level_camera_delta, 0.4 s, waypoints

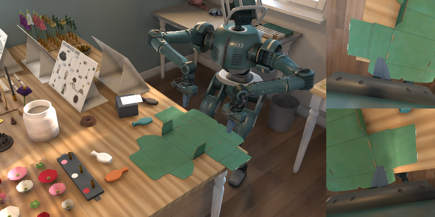R 120 1009 1481, -6 99 -13, -64 6 76, 0. L 316 999 1247, -14 99 -5, -65 -6 76, 0. Base. Camera 1109, 0 57 82, 100 0 0

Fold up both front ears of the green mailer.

R517526587514499493500 L585535514506502484500 B500500500
